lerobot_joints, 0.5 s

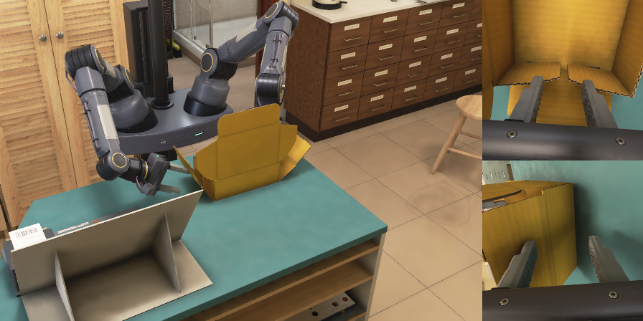R joints 15 48 -4 78 43 74 -38, 540 -160 949, -1 87 -50, 1 -50 -87, 57. L joints 10 42 33 86 -45 70 -52, 520 144 960, 1 0 -100, -100 0 -1, 42. Torso joints 518. Base. Camera 1795 -643 1884, -74 40 -54, 47 88 2
{"right_j1.pos": 14.6, "right_j2.pos": 47.7, "right_j3.pos": -3.6, "right_j4.pos": 78.4, "right_j5.pos": 42.5, "right_j6.pos": 74.1, "right_j7.pos": -37.6, "right_grip.pos": 52, "left_j1.pos": 9.8, "left_j2.pos": 42.4, "left_j3.pos": 33.0, "left_j4.pos": 86.4, "left_j5.pos": -44.6, "left_j6.pos": 69.5, "left_j7.pos": -51.8, "left_grip.pos": 38, "t1.pos": 517.8, "forward.pos": 0.0, "left.pos": 0.0, "turn_left.pos": 0.0}

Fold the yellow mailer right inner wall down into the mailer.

{"right_j1.pos": 14.4, "right_j2.pos": 47.6, "right_j3.pos": -3.6, "right_j4.pos": 78.1, "right_j5.pos": 42.5, "right_j6.pos": 74.2, "right_j7.pos": -37.2, "right_grip.pos": 52, "left_j1.pos": 10.0, "left_j2.pos": 43.5, "left_j3.pos": 32.3, "left_j4.pos": 87.0, "left_j5.pos": -45.2, "left_j6.pos": 68.5, "left_j7.pos": -51.5, "left_grip.pos": 41, "t1.pos": 516.7, "forward.pos": 0.0, "left.pos": 0.1, "turn_left.pos": 0.0}
